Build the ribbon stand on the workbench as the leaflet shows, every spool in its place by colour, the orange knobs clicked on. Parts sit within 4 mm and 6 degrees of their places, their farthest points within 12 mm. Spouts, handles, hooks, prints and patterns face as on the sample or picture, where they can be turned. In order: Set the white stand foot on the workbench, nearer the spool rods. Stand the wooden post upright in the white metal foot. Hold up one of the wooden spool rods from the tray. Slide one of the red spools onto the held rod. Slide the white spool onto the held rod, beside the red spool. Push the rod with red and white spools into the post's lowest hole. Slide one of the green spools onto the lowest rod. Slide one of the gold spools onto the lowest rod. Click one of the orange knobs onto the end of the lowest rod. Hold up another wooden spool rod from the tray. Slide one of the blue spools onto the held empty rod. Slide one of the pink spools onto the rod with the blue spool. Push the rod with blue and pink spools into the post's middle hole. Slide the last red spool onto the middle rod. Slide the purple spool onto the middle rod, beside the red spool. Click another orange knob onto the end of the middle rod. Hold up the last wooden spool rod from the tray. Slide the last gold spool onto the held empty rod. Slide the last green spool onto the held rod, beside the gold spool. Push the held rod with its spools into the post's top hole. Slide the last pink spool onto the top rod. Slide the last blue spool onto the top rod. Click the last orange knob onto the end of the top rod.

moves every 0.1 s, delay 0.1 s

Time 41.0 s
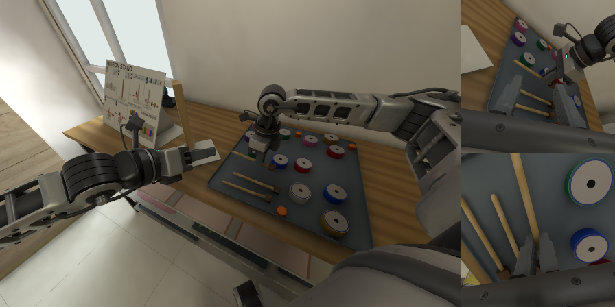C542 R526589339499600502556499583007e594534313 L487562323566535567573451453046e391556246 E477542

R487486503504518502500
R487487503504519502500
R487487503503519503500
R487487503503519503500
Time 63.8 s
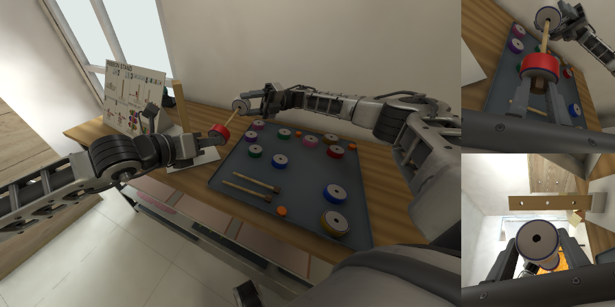C542 R508552368403501476496598521056e589536316 L492560331566535567573451453023e397555254 E477542

R491504481
R488505476
R486505472
R485506469
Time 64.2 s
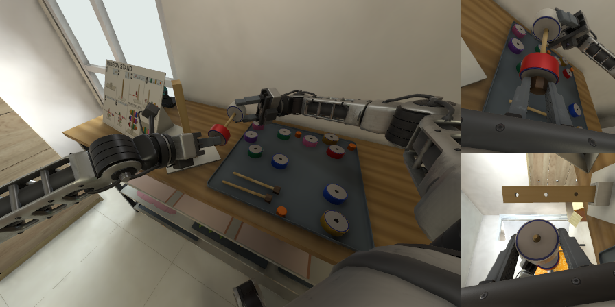C542 R504554360403501477496598521056e594537313 L492560331566535567573451453023e397555254 E477542

R484506468e511498492
R485505469
R487505474
R490505479
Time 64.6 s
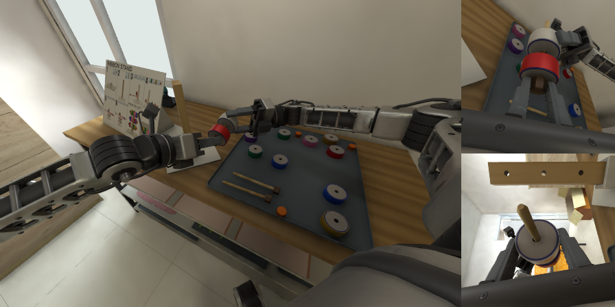C542 R497557345403501477496598522056e599537309 L492560331566535567573451453023e397555254 E477542

R495502488
hold
R500500500
hold
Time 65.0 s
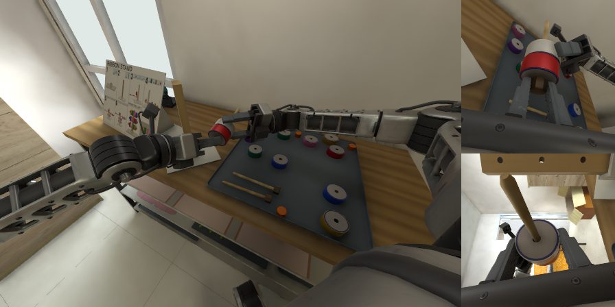C542 R496558342403501477496598522056e600537308 L492560331566535567573451453023e397555254 E477542

hold
hold
R500500500500499500516
hold
hold
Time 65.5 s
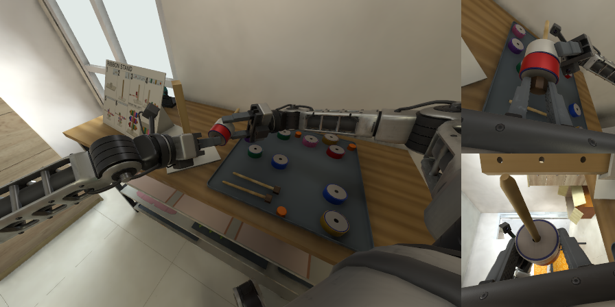C542 R496558342403501476496598522070e600537308 L492560331566535567573451453023e397555254 E477542

hold
R507500500
R519501501
R528501502500502499500
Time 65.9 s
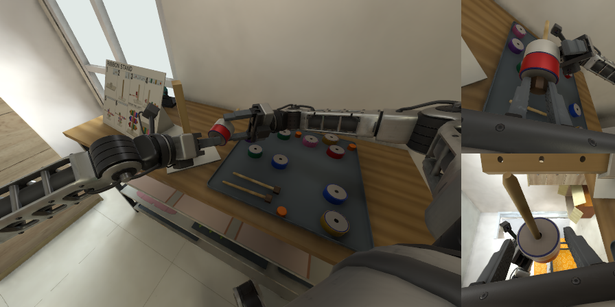C542 R498558342403501476496598521072e600537308 L492560331566535567573451453023e397555254 E477542

R530502504501503496500
R524503505503505492512
R514504506505508488500
R507504507506509486500 L496500498499500502500
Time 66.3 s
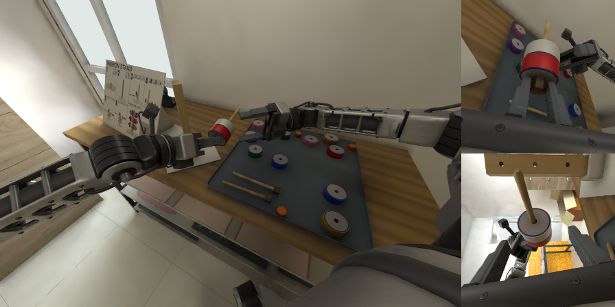C542 R509559344402510482505597524084e607535302 L492560331566535567573451453023e397555254 E477542

R505504508506510485500 L488501493499499507500
R505506508506510484500 L480502488498499512500e485479493
R505507508506510484500 L474503485498499516500
R505508508506510484500 L469504485497500518500
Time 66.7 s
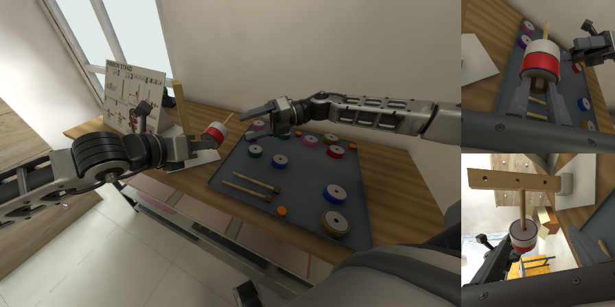C542 R511561348407536500534589531084e612530296 L484561327558546567581462455023e392548252 E477542

R506509508506510484500 L466505485495502518500
R506510508506510485500 L464505488494504517500
R506510509506511485500 L464507491494506516500
R507511509506511484500 L462508494494509514500
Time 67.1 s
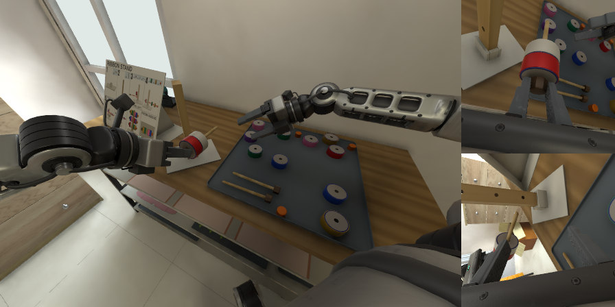C542 R513565351416553515555578531084e613529295 L471563322549563561586478454023e387539247 E477542

R507511508506510484500 L460509497493511512500
R507513508506510484500 L459510501494514510500
R508514509506511484500 L459510505495516507500
R508514509506511485500e493493508 L459511510497517503500
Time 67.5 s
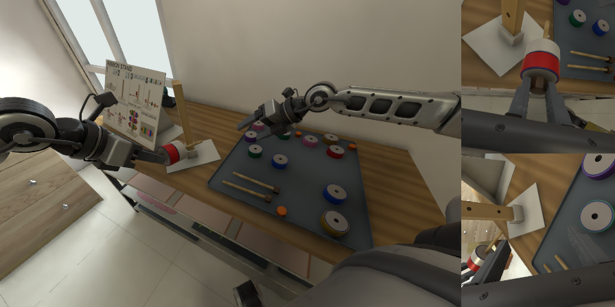C542 R516570354434568532575560528084e612527295 L453567321547576546579487440023e383535241 E477542

R508513508506511485500 L461512514500518500500
R509514508506510484500 L464512518503518498500
R509516508506510484500 L466512522505517496500
R509517508506510485500 L468512525508516494500
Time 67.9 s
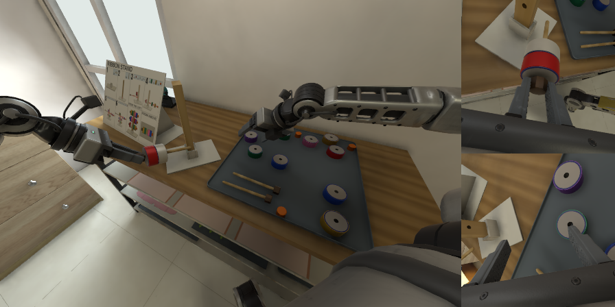C542 R520576357457577547590538520084e609525300 L437572328558575533561487422023e383538241 E477542

R509517508506511485500 L469512527510514493500
R509517507506511484500 L472511528511512493500
R508517507507510484500e478496520 L477510529511511493500
R508516506506509486500 L485509525510508495500
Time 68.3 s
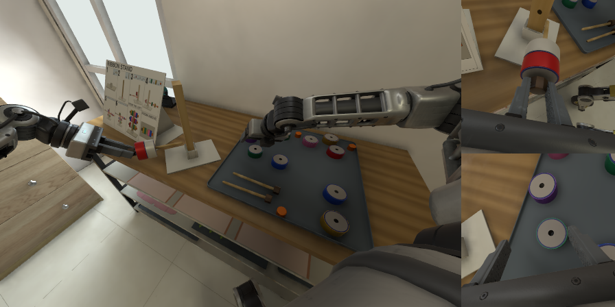C542 R524584360483579558599515507084e602525307 L425577339572563529543493410023e389545249 E477542

R507514505505508489500 L495506518507505497500
R505510503503506492500 L500502510504502499500
hold
R500501500
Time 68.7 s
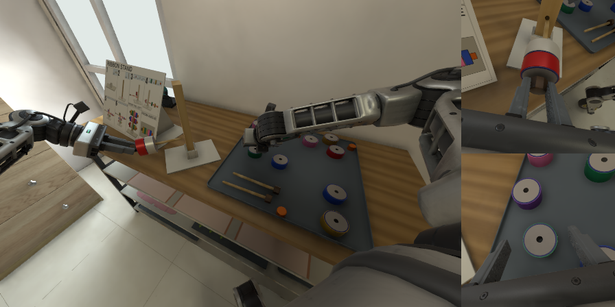C542 R526589362501576564600500498084e593525314 L423579345576558529536499407023e398546259 E477542

hold
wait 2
R500505501 L502500502500501500500
R500511502 L505500503
R500517503 L508499505
